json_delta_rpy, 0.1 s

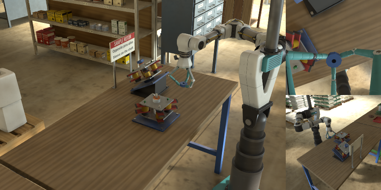R 461 28 118, 0 0 -100, -63 -78 0, 38, tips 0 -23 165, 23 14 167, -22 13 167. Base. Camera -650 1309 988, 66 -58 -48, -66 -75 -1

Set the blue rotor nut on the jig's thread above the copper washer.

{"arm": {"position": {"x": 1.3, "y": 26.0, "z": 6.4}, "rotation": {"roll": -0.1, "pitch": -0.2, "yaw": 5.3}, "grip": 0.13}}
